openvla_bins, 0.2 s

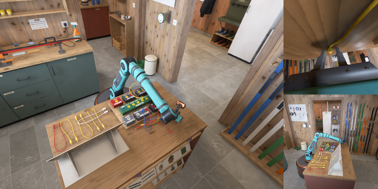R 311 180 1249, 53 16 83, -67 -52 53, 33. Base. Camera 979, 4 -74 -67

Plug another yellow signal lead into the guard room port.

127 129 128 128 128 128 75 128 128 128
